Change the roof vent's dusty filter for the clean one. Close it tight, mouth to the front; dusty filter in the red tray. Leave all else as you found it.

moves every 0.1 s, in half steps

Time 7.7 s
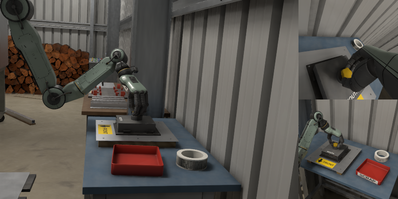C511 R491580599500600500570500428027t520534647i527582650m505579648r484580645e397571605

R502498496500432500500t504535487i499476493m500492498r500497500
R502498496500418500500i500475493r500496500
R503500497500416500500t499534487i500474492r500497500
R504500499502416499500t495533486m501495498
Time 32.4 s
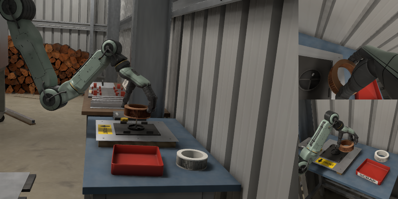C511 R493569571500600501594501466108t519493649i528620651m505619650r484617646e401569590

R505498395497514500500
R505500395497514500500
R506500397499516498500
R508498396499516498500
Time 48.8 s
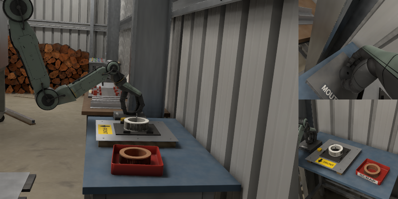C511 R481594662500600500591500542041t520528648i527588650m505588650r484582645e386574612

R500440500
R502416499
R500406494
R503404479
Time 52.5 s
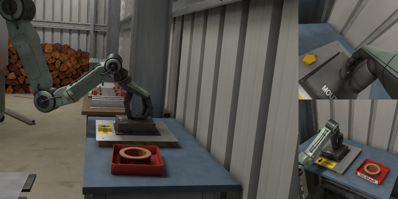C511 R491584598500600500591500542044t519526648i528590650m505589650r484582645e394573593

Rm500501500r500502500
Rt501500500i500501500
Rt500498500i500503500m500503500r500504500
R500496503t500491500i500507500m501507500r500509500
R501474502500496500500t500488500i499511500m501510500r500514500
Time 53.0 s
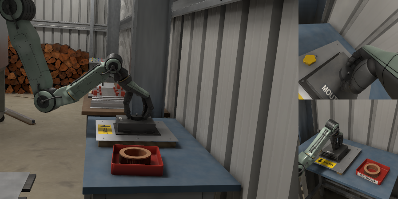C511 R491584599500600500591500542055t519521648i528595650m505594650r484589646e394573593

R500452503500492500500t500500501i500498500m500497500r500502500
R490454516500486500500t500505500i500495500m500495500
R479470537500478500500i500493500m500495500r500495500
R467484563500472500500i500496500m500497500
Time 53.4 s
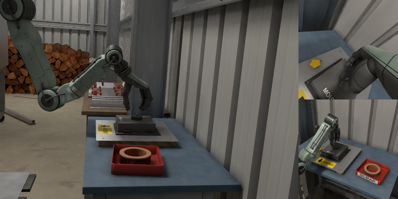C511 R488575604500600500584500554050t520523648i527592650m505591650r484590646e398571593

R457496582500470500500i500499500m500499500
R454502590501468502500t501510499i500495499m500497499
R455508586501466502500t500499500i500499500m500499500
R464530565501470502500t500507499i500494499m500497499
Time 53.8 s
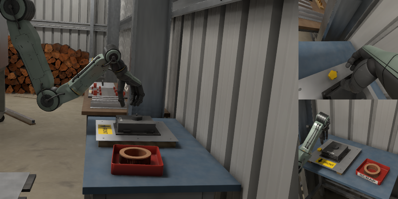C511 R478576623500600499568500573043t520527648i527589650m505589649r484590646e395572598

R477550544501476502500t499495501i500500501m500500501
R488558523501482502500
R498552507500488500500
R500532500i500501500
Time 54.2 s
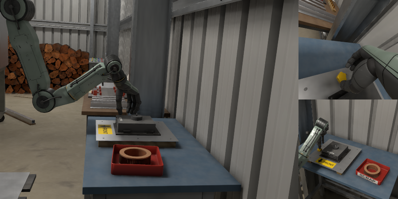C511 R476588628500600499559501581046t519524649i527589651m505589650r484590646e389574599

hold
hold
hold
R500516500
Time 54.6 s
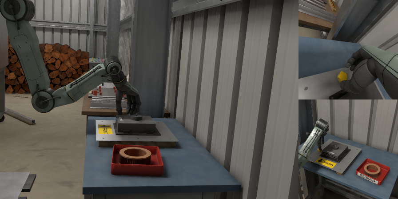C511 R476589628500600499559500581046t519524649i527589650m505589650r484590646e388574599

R500532500t500503500i500497500m500497500r500498500
R500534500t500502500i500498500m500498500r500495500
R499530498t501507499i500495499m500498499
R499518498t500502500i500497500m500498500r500499500
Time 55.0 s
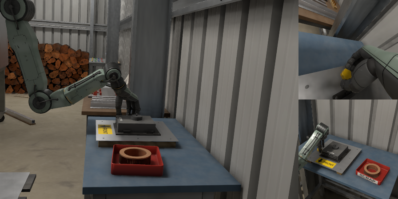C511 R476596627500600499559501581039t520528649i527585650m505587650r484585646e385575599

Rt500504499i500497499m500498499r500499500
Rt501511498i500493499m500496499
Rt500502500i500498500m500498500r500497500
Rt500497501i500502501m500495501r500494500
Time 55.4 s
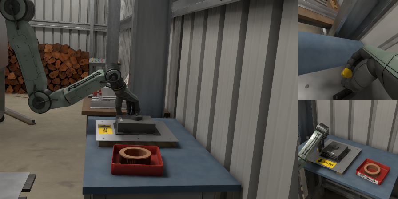C511 R476596627500600499559500581032t520532648i527583650m505583649r484584646e385576599

Rm500493501r500491500
Ri500501500m500490500r500495500
Rt500509498i500493499m500499499r500497500
Rt501519495i500488497m500500498
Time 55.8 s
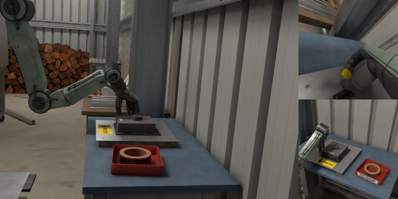C511 R476596627500600499559501581030t520531648i527581650m505579650r484577646e385576599

Rt502526493i500486496m500498497
Rt502518495i499490497
Rt501513497i499491498
hold
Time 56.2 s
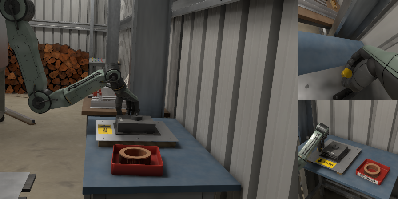C511 R476596627500600499559501581028t519534648i527581650m505580649r484576646e385576599

hold
R500470500500496500500
R500438500500494500500
R505416496500492500500t501514497i500490498
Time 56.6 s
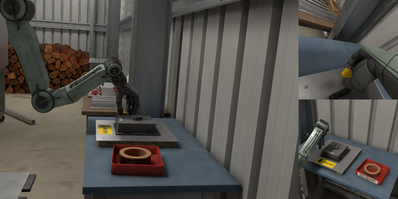C511 R476587627500600499556500583028t519533648i527581650m505580649r484576646e388575599

R508410488501490502500t502516496i500488497m500494498
R518430463501492502500t502519495i500487497
R533458437500494500500t502520494i499487496m501493498
R543480418t502517496i499489497m501494499
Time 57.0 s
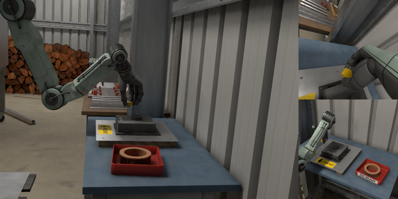C511 R481574617501600500551500586027t519533648i527580650m505580649r484576646e401570596

R548494411500498503500t502514497i499490498m501495499
R546500416t502516496i499489497
R540502424499496498500t502519495i499488497m500494498
R525508452499488498500t502520494i500487496
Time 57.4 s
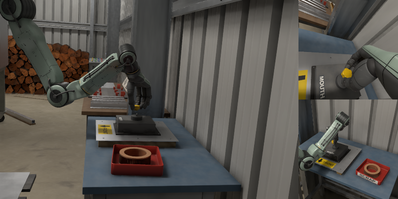C511 R490574599500600500549500587028t520533648i527580650m505579650r484576646e410564587

R510512478499484498500i500487496
R503508495499488498500
R500504500t501517496i499489497
Rt501513497i499491498m500496498
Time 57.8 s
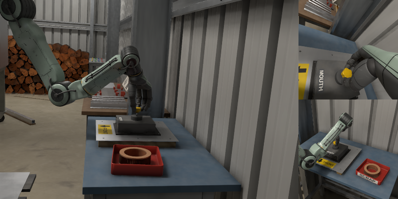C511 R491576598500600500542500591028t520533648i527580650m505579650r484576646e412563586

R500500500
hold
R500506503
R500512503
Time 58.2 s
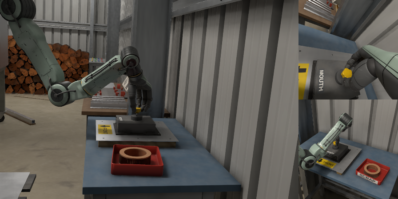C511 R491577598500600500542500591028t520533648i527581650m505580649r484576646e411563586

R498516501
R498514501
R500508500
hold
Rt501515496i500489497m501495499
Rt502518495i500488496m501494498
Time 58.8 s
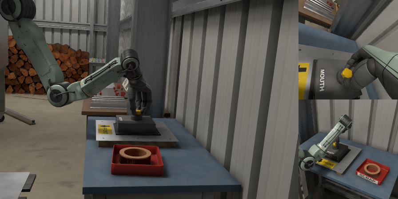C511 R491579598500600500542500591028t519533648i527580650m505580650r484576646e410564586

R500502500500506500500t502524492i499484495m501492497
R500502500500538500500t504534487i499478493m501489496
R500500503500574500500i499479493
R500500503500588500500t504535486i499477492
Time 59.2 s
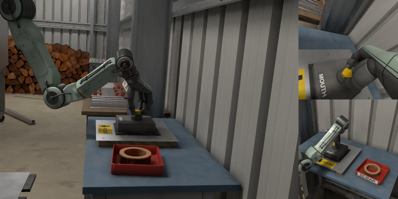C511 R491579598500600500573500569026t519534648i528580649m506580649r484576646e401569590

R500500503500588500500
R503500503499572498500t502522493i499486496m500493497
R501500502499538498500t500504499i500497499m500499499
Rt500499500i500501500m500501500r500501500
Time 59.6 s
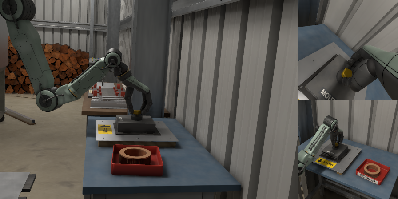C511 R491579599500600500594500534028t519534648i527581650m505580649r484576646e395572593

R503500500500502500500
R506500500t501500500i500501500m500501500r500502500
R518504503t501500500i500501500r500502500
R526506512t500498499i500504500m500504500r500505500
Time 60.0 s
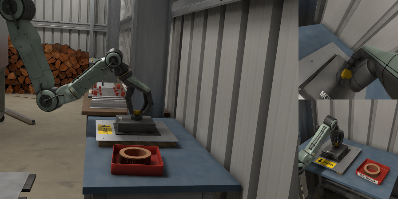C511 R493579599500600500595500533035t519527649i528582650m505582649r484578646e397571594

R523504530499498498500t500496499i500508500m500507500r500510500
R524504540499494498500i500506500r500510500
R537504537502494499500
R547502521502494499500t501512499
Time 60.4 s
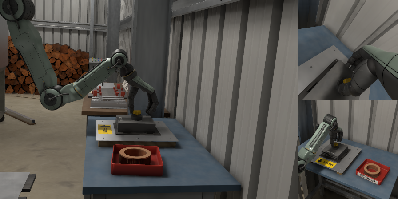C511 R498580606499600500594501535057t523512649i528589650m505588649r484589646e400570596

R547498494500494497500t497515499
R538498470500494497500t493514499
R516500454500492500500t491506499
R492502454500492500500t491500500
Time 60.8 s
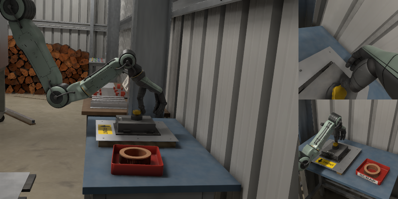C511 R505579602499600500592501540037t521533647i528589650m505588649r484589646e407567593

R470502465502494499500t494495501
R457500484502494499500t497492502
R454500508500494500500t501491502
R463502527498494501500t504492501
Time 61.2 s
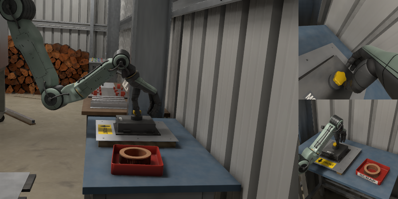C511 R497579598500600500590500544043t510527648i528589650m505588649r484589646e401569592

R480500544500494500500t509494501
R502500551500494500500t512500501
R526500546500494500500t512507501
R543500529500494500500t508513500
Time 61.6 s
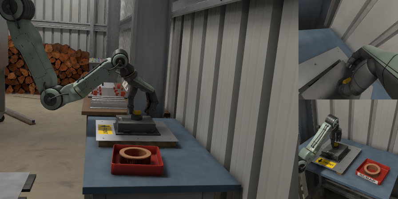C511 R498580607500600500587500549056t525513649i528589650m505588649r484589646e403568595

R548500501500494500500t502515499
R540498476502494499500t497513499
R522498458502494499500t493507499
R499500453500494500500t491501500
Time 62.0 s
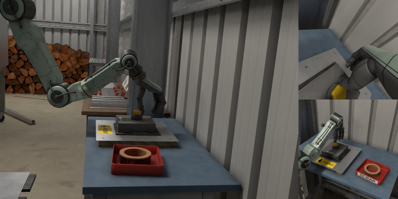C511 R504579604500600500586500552036t527533648i528589650m505588649r484589646e408566593

R475502461500492500500t491494501
R458502476500492500500t493489501
R451504498500494500500t498485502
R456504522500494500500t502484502
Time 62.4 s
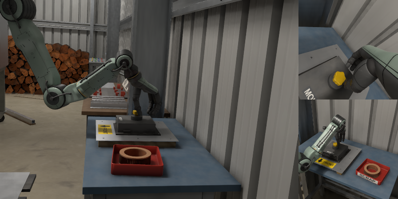C511 R498579598500600500583500556040t511529647i528589650m505588649r484589646e404568590

R473502542501494502500t508489502
R495500552501494502500t511496501
R519500547500494500500t511504501
R537500531500494500500t507510500
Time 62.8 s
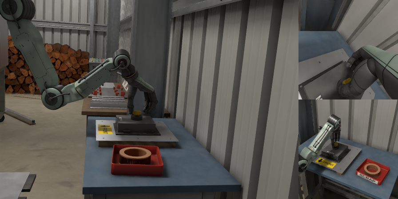C511 R495580607500600500580500560059t522510649i528589650m505588649r484589646e403569593

R546500508500494500500t501514500
R544498483t496514499
R530498461502494499500t493509499
R506502452502492499500t490502500
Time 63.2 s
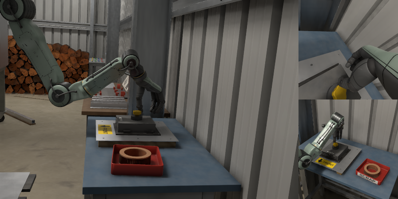C511 R503579606500600500578500563038t528532648i528589650m505588649r484589646e409565592

R482502455500492500500t489495501
R463504469500494500500t490489502
R450504491500494500500t495484502
R452502515500494500500t501485502
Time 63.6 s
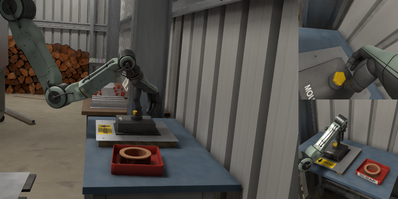C511 R498579599500600500575500566041t510528648i528589650m505588649r484589646e406567589

R468502536500494500500t507489501
R489500549500494500500t510496501
R513502549501494502500t510503501
R534500537500494500500t508510500
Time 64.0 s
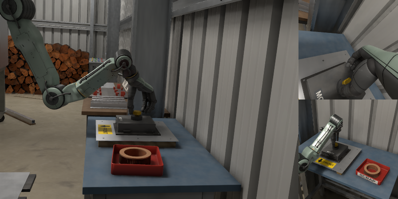C511 R494580607500600500572500570061t520509649i528589650m505588649r484589646e404568592

R546500516500494500500t502515500
R546500492500494500500t496517499
R534500466502494499500t493512499
R514500451502492499500t490504499
